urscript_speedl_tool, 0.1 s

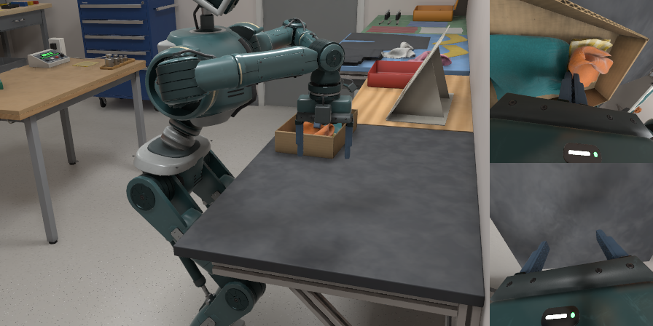R 156 426 1114, 0 100 0, 97 0 -22, 90. L 208 532 1620, -22 86 -47, -36 -52 -78, 3. Base. Camera 1358, -1 37 93, 100 4 0

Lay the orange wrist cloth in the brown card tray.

speedl(in_tool([0.000, 0.000, 0.000, 0.00, 0.00, 0.00]), a=5) # right
rq_move(46) # right
speedl(in_tool([0.007, -0.053, -0.004, 0.35, -0.02, -0.01]), a=5) # left
rq_move(242) # left
set_base([0.000, 0.000, 0.00])
